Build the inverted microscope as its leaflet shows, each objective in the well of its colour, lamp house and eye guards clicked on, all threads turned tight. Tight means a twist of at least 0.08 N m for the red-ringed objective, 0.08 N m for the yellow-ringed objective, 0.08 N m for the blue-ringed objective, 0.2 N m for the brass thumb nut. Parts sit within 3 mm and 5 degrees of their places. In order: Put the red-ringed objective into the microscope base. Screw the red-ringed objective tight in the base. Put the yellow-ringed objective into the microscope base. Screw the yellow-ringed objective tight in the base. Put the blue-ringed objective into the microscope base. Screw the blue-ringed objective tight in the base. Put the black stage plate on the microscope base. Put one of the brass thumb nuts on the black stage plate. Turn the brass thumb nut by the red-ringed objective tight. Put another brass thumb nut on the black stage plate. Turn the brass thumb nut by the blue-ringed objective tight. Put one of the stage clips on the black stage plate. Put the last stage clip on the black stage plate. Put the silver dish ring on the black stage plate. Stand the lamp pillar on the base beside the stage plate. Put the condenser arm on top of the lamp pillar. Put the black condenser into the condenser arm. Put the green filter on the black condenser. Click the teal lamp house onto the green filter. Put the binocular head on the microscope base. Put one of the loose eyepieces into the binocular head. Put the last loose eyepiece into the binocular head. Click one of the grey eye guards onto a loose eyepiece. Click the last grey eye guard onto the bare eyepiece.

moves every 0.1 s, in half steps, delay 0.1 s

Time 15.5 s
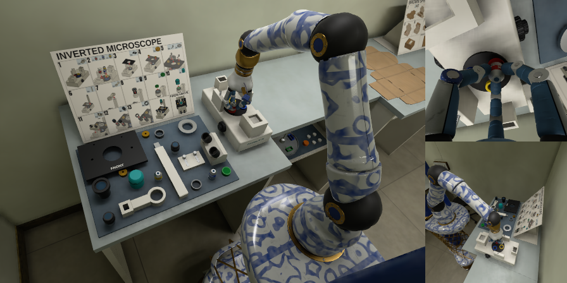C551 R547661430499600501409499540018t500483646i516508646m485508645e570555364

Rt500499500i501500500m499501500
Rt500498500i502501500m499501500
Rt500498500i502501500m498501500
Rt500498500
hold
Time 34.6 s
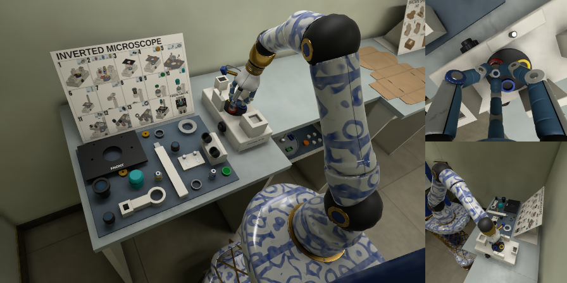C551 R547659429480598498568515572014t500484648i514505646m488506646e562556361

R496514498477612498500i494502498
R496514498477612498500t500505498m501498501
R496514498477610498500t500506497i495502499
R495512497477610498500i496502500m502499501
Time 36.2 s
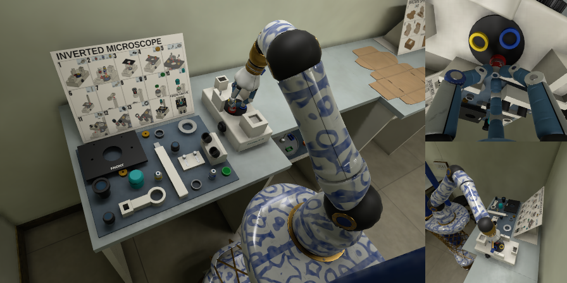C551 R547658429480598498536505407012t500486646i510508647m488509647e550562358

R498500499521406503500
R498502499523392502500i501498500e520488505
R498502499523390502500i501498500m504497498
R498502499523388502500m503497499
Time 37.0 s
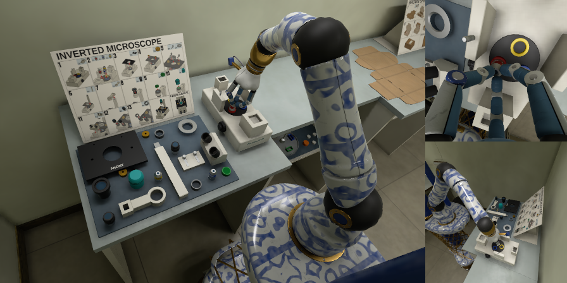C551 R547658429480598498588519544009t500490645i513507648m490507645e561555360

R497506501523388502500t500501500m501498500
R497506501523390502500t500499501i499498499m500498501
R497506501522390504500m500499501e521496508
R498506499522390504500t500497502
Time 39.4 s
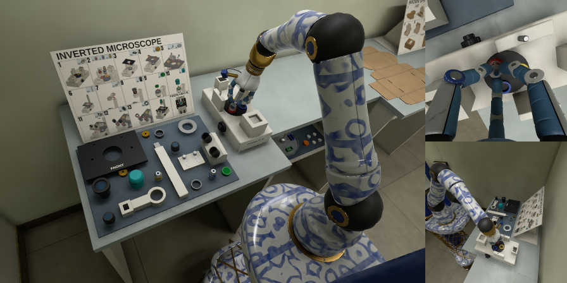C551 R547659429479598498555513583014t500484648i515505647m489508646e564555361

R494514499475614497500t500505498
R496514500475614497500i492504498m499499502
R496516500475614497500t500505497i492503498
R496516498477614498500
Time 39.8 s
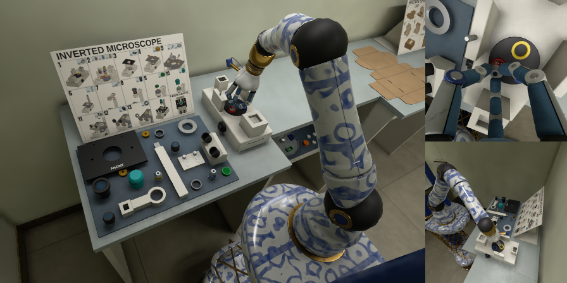C551 R547659429480598498597520510014t500484647i513506646m486506647e558557360

R496516498477614498500t500506497i493503499
R496516498474614499500
R496514498474614499500i494503500m504502500e464524496
R496516498475614497500
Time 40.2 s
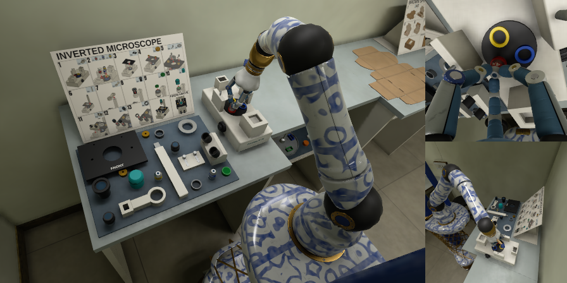C551 R547659430480598498570513430014t500485647i511508645m484505648e552561358

R495514497479600499500t500506498i496502501m506503499
R495514497487558498500m507503498
Rm508502498
Ri497500501
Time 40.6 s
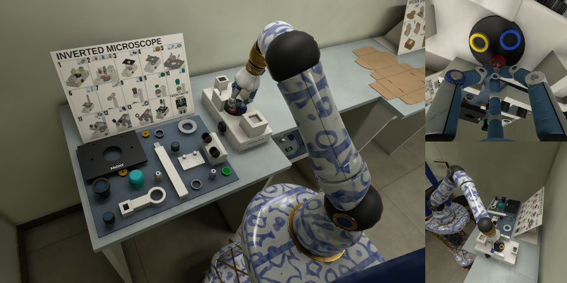C551 R547659430480598499532505405014t500486646i510509646m484507648e549563358

Ri498500501m509502497
R495514497500492500500t500501499i502501502m506504497
R496506498505466498500t500494499i508505502m500506497
R496502498512438497500t500492499i511505502m498506497
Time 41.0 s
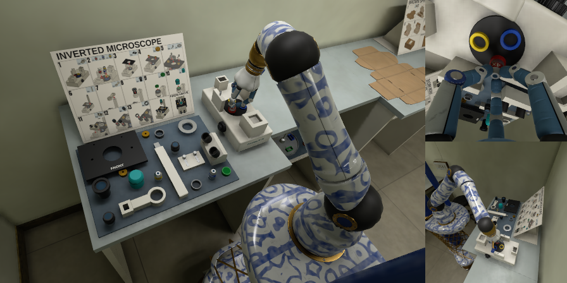C551 R547659429481598498543506410015t500485646i511510646m487511647e549562358

R496500498517416497500t500492499i512505502m495504498
R498494499518402495500t500494500i507502500m494500501
R499494502516398494500t500497501i502499499
R497496501514398494500t500499501m497498502e509492500
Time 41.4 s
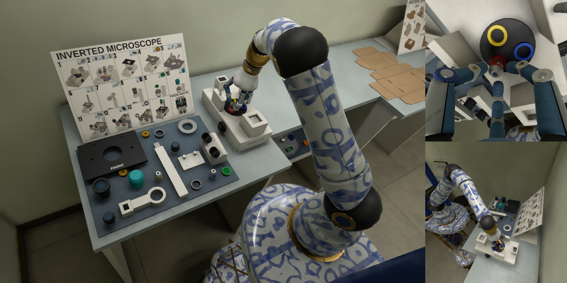C551 R547658429486599498591512461032t500476646i521514647m481513646e553559357

R498498499513398495500i499498499
R498498499512398494500
R498498499510398494500
R496498500510398494500
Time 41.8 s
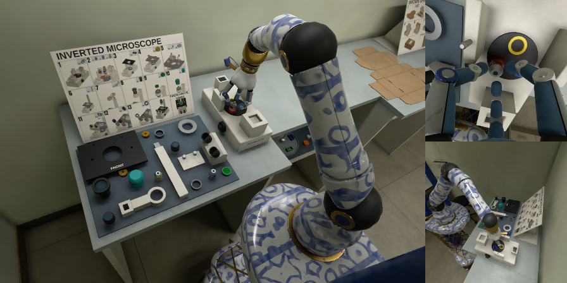C551 R547658429492600499592507538031t500477646i521512647m480512647e556557358

R496498500507398495500
R498498499505398494500
R498498499503398493500
R498498499503410495500
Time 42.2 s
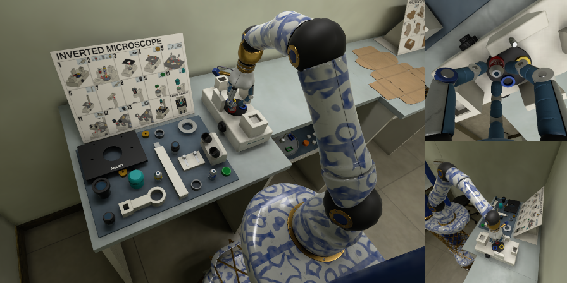C551 R546658429498600499537501593031t500476646i521512647m480512647e559556359

R500498500502450496500
hold
R498500499500498500500
hold
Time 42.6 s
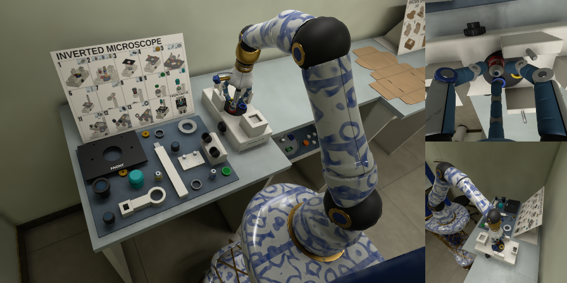C551 R546657429500600500515500599031t500476646i521512647m480512647e560555359

hold
R502500501
R504502502
R504508502
R502512501
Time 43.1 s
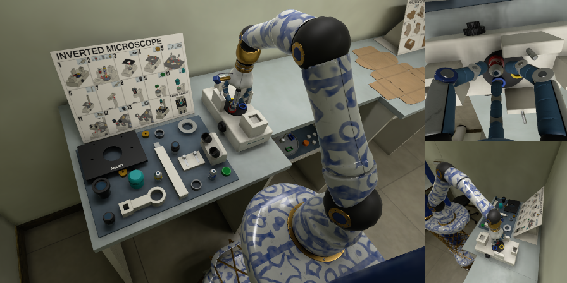C551 R547658429500600500515500599031t500476646i521512647m480512647e560556359

R500516500e490508502
R500516500
R500514500
R500508500
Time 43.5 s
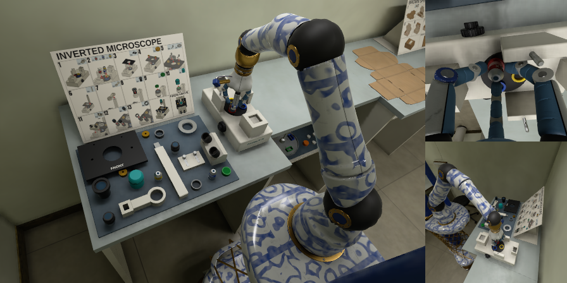C551 R547662429500600500516500599031t500476646i521512647m480512647e559557360

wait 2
R500500500
hold
Rt500502500i498499500m503498500
Rt500508500i493496500m505497500
Rt500510500i491495500
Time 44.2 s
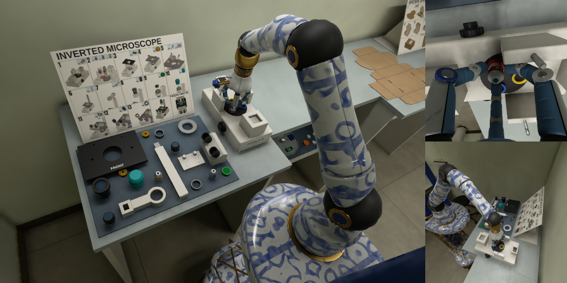C551 R546662429500600500516500599027t500479646i519511647m482511647e558558360

Rt500504500i496497500m505497499
Rt500499500i500500499m505497500
Rt500506497i493495496m507495496
Rt500516492i481489489m517490489
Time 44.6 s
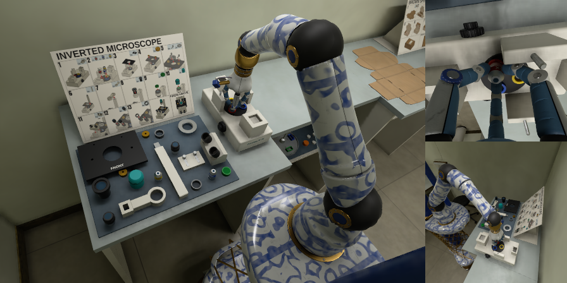C551 R547662430500600500516500599020t500482647i516509646m485509647e559558360

Rt500519491i477487487m520488487
R500500500500504500500i479488487
R500498500500524500500
R500498500500540500500
R500498500500530500500
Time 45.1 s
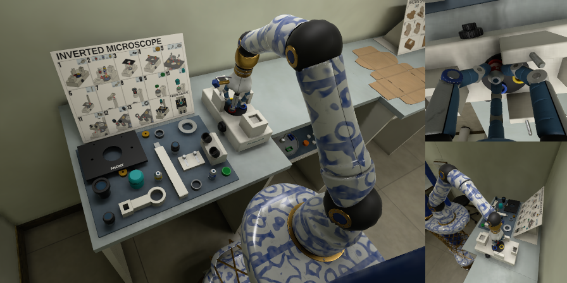C551 R546662429500600500528500596018t500483646i514508646m486509646e557558360

hold
hold
hold
hold
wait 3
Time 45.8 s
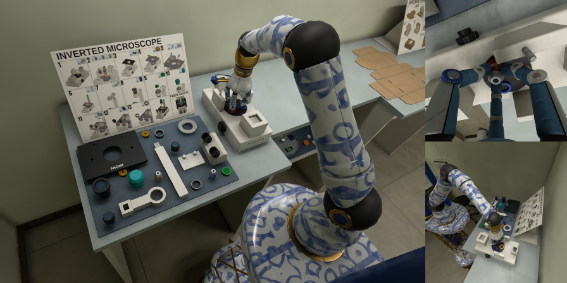C551 R546662429500600500536500593018t500483646i514508646m486509646e557558360

R500496500500518500500
R500496500500532500500
R500498500501522498500
hold
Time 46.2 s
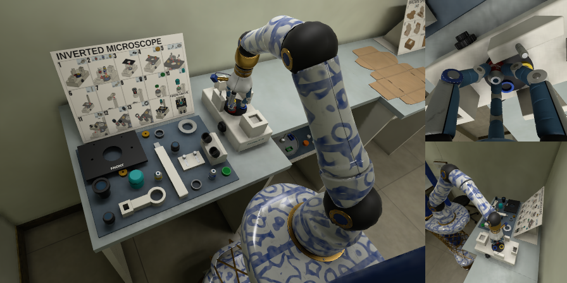C551 R546662429500600500550500587018t500483646i514508646m486509646e556559359

R502496501500502500500
hold
R500498500500502500500
R500498500500516500500t500520489i478486485m522486485
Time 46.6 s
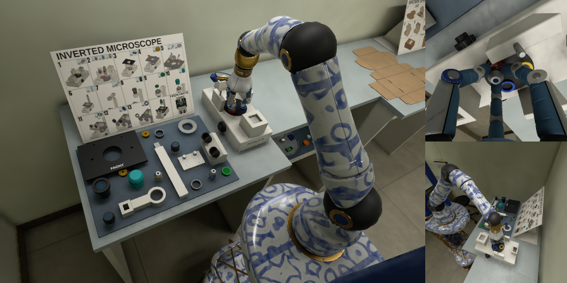C551 R546662429500600500551500586018t500483646i514508646m486509646e556559359

R500498500500530500500t500517492i480487488m519487488
R500498500500522500500
R500496500500508500500t500517491
hold
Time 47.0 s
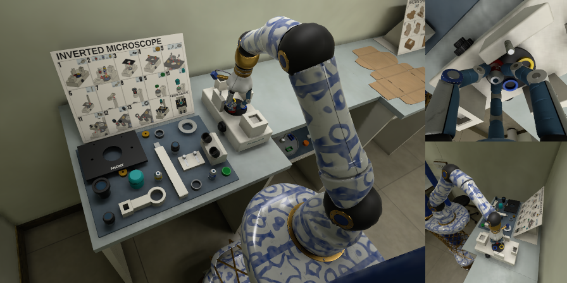C551 R546662429500600500563500578018t500483647i514508646m485509646e555559359

hold
R500498500500518500500
R500498500500532500500
R500498500500522500500
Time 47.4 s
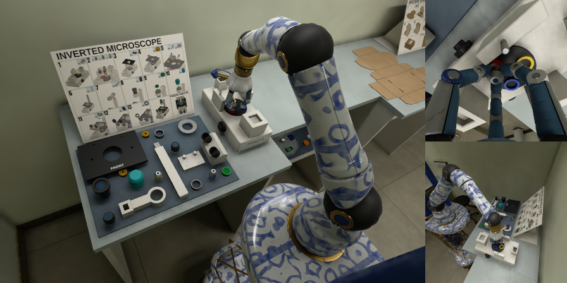C551 R546662430500600500572500569018t500483646i514508646m485509646e554559359

Rt500519490i480487486m521487486
Rt500518491i481487488m520488487
hold
R500498500500506500500
R500498500500536500500
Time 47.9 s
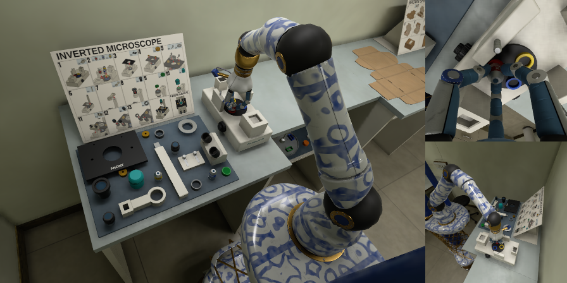C551 R546662430500600500575500567018t500483646i514508646m485509646e554560359

R500498500500560500500
R500498500500544500500t500519490i480487486m521486486
Rt500521489i477485484m523485484
Rt500518491i481487488m519487487
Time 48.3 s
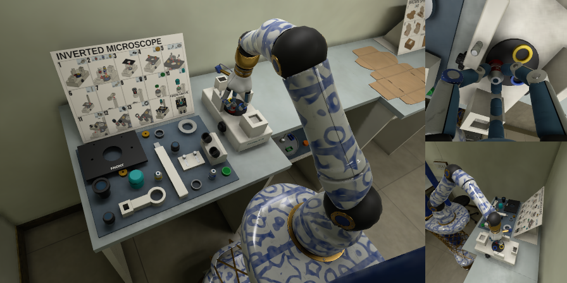C551 R547662429500600500591500541018t500483646i514508646m485509646e552561358

hold
Rt500513493i486490491m515490491
R500496500t500505498i495496497m505497497
Rt500499500i501500500m500501500
R500496500t500499500i501501500m499501500
Rt500498500i501501500m499501500
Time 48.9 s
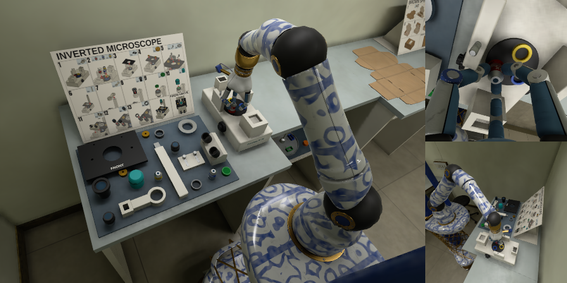C551 R546662430500600500591500541022t500481647i516509647m484510647e552560358

Rt500498500i501501500m498501500
Rt500496499i504502499m496502499
Rt500497500i504502500
hold
Rm499500500
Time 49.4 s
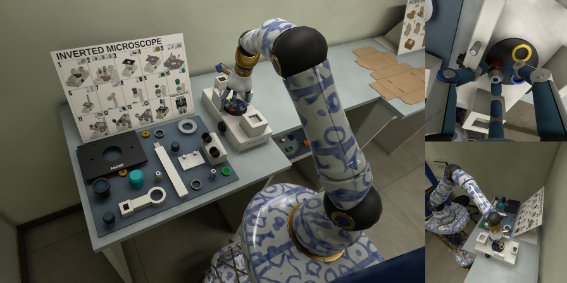C551 R546661430500600500591500541029t500477646i519511646m480512646e552560358

hold
hold
R500500500500496500500
R500498500500466500500
R500496500500434500500
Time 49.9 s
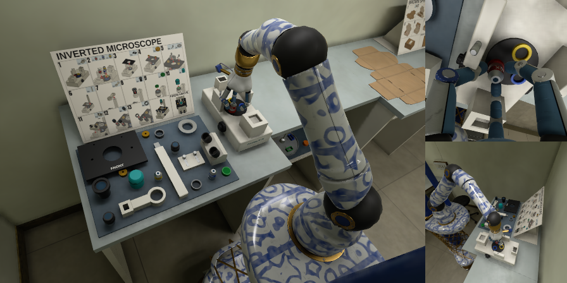C551 R546662429500600500591500542030t500477647i520511647m480512646e552560358

R503496499500422500500
R500498500500420500500
R500502500500418500500e515494505
R500504500500424500500
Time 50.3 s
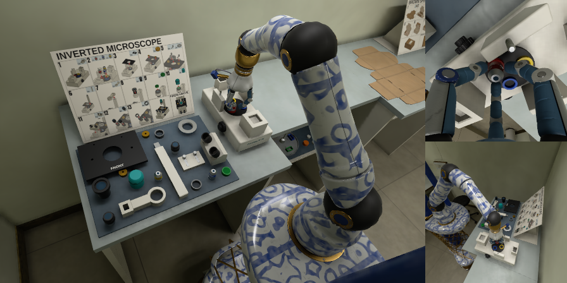C551 R546661429500600500548500588030t500477647i520511647m480512646e557558360

R500502500500454500500
hold
R500500500500498500500
hold
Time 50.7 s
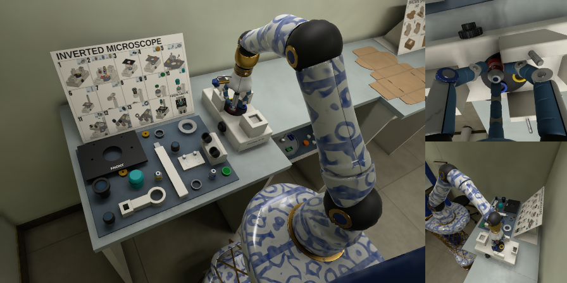C551 R547662430500600500521500598030t500477647i520511647m480512646e558558360

Rt500503500i497499500m502499501
Rt500506500i495498500m506496501
Rm509495500
Rt500506500i495497500m505497500
Rt500500499i496497500
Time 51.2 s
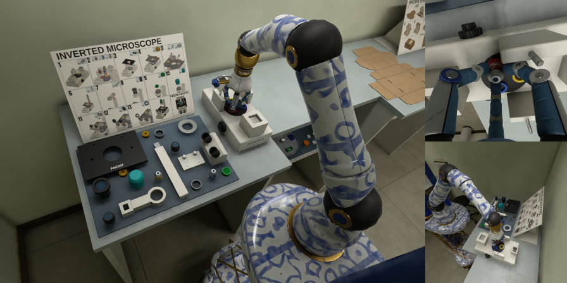C551 R547662430500600500521500598022t500481647i517510647m484509647e558558360

Rt500506497i494496497m507496496
Rt500514493i484490490m518490489
Rt500519491i479488486m523487485
R500498500500504500500m521488486
R500498500500524500500m521488487
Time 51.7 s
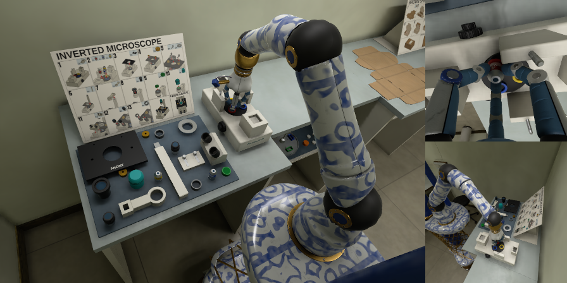C551 R547662430500600500521500598018t500482647i514509646m486508646e558558360

R500498500500540500500
R500498500500528500500
R500498500500510500500
hold
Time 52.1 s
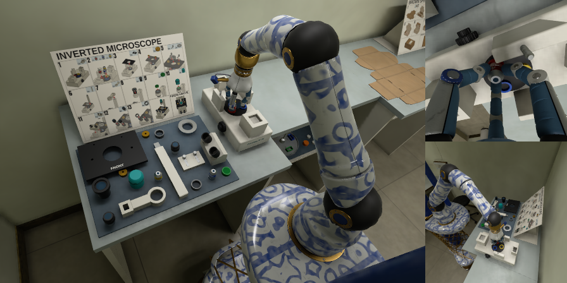C551 R547662429500600500541500591018t500482647i514509646m486508646e557558360

hold
R500498500500528500500
R500498500500558500500
R500498500500568500500t500518491i479487486m522486486
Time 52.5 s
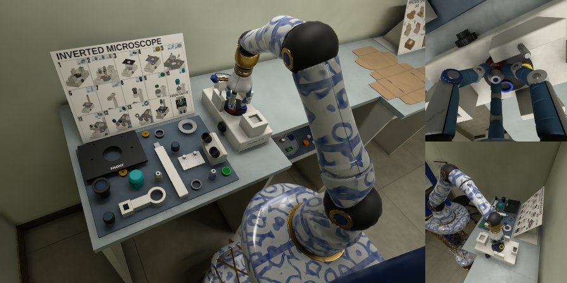C551 R547662429500600500554500584018t500482647i514509646m486508646e555559359

R500498500502564501500t500520489i477486484m524485483
R500498500502538501500t500523487i474484481m527484480
R500498500500512500500t500524487i473484480m528483479
Rt500518491i480487486m522486486
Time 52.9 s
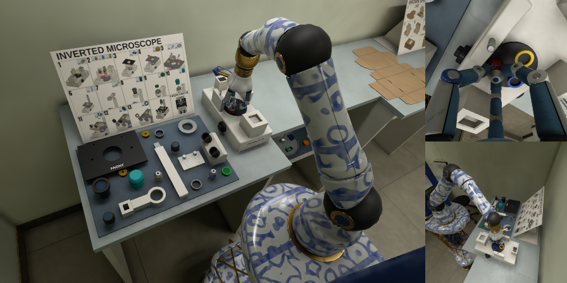C551 R547662429500600500581500559017t500483646i514509646m486508646e553559358

Rt500517492i481488487m520487487
Rt500513494i485490491m516490491
Rt500505498i495497497m506497497
Rt500500499i500501500m500501500
Rt500499500i501501500m499501500
R500498500t500498500i501501500m499501500
R500498500t500498500i502501500m499501500
Rt500496499i504502499m496502499
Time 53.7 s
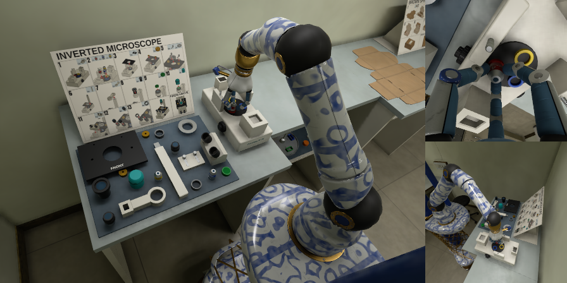C551 R547662429500600500581500559023t500480647i516511647m484510647e553559358

Rt500497500i504501500m496502499
Rt500498500
Rm498501500
hold
hold
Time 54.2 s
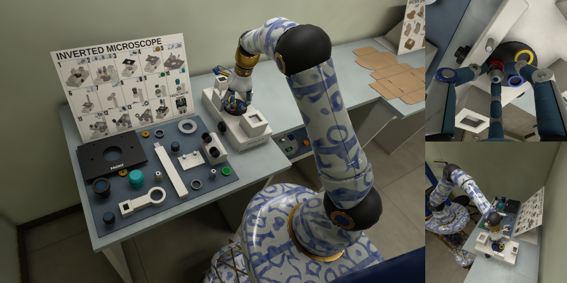C551 R547662429500600500581500559030t500477647i520512647m480511646e553559358

R500498500500494500500
R500498500500460500500
R500496500500424500500
R500500500500408500500
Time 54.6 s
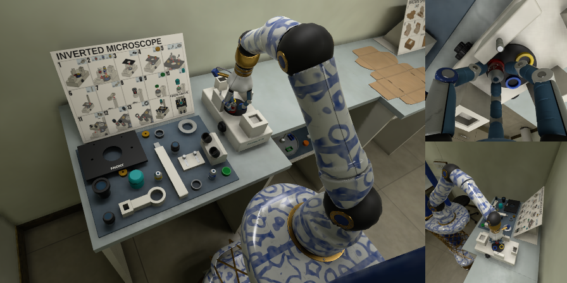C551 R547661429500600500560500580030t500477647i520512647m480511646e556558359

R500504500500412500500
R500502500500446500500e507498503
R500500500500482500500
hold
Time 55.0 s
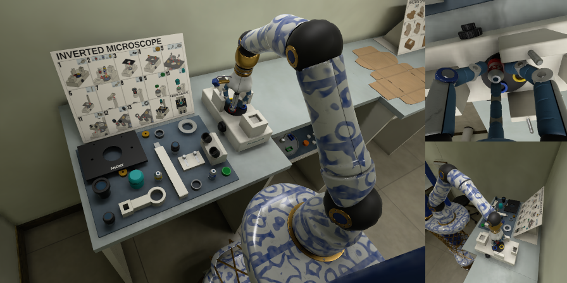C551 R547662429500600500521500598030t500477647i520512647m480511646e558558360

R500500500500500500500
Rt500503500i498499500m502499500
Rt500508500i493496500m507496500
Rt500503499i497498499m502499499
Rt500509496i488493494m512493495
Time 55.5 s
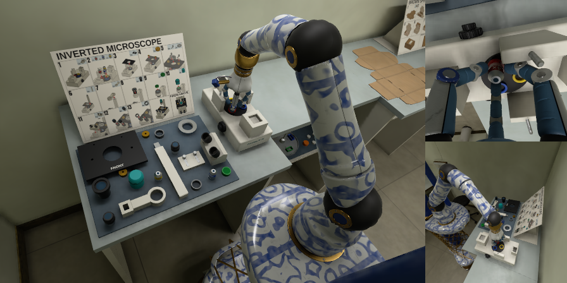C551 R546662429500600500521500598023t500481647i517510647m483510646e558558360

Rt500516491i480488487m520489488
Rt500522488i473484481m526485482
R500498500500504500500i475485483
R500498500500524500500m524486483
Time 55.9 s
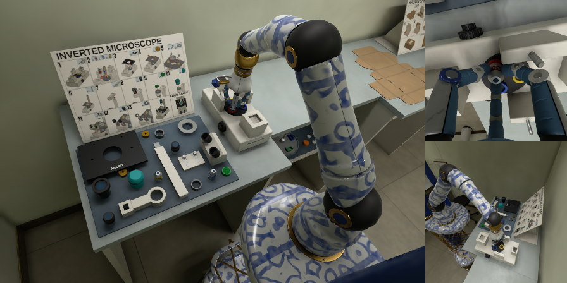C551 R546662429500600500521500598017t500483645i514508645m486508645e558558360

R502498501500540500500
R502498501500528500500
R500498500500510500500
hold
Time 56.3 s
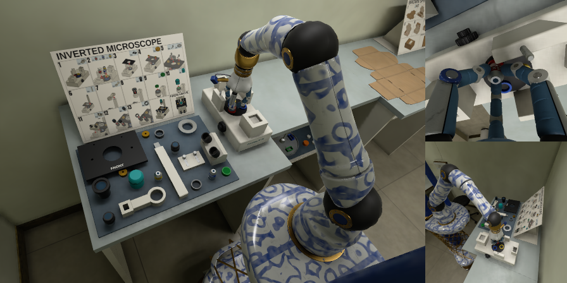C551 R546662429500600500541500591017t500483645i514508645m486508645e556558360

hold
R500498500500528500500
R500498500500558500500
R500498500500568500500
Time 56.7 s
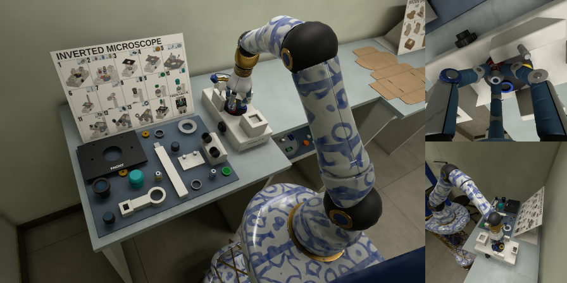C551 R546662429500600499554500584017t500483645i514508645m486508645e555559359

R500498500500564500500
R500498500500538500500
R500498500501512498500m523485483
hold
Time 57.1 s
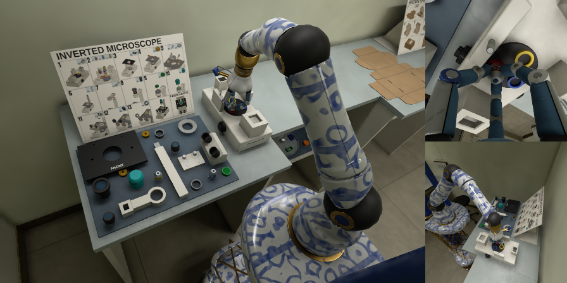C551 R546662429500600500581500559017t500483645i514508645m486509645e553560358

hold
Rt500516492i481489488m518488488
R500496500t500505498i493496497m507496497
Rt500499500i501500500m500501500
Rt500499500i501501500m499501500
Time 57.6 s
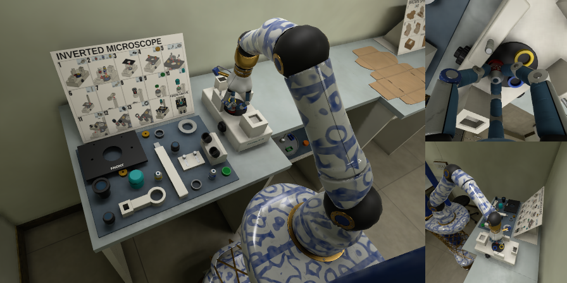C551 R546662430501600500581500559019t500482646i515508645m485509645e553560358

Rt500498500i501501500m499501500
Ri501501499m499500499
Rt500499499
hold
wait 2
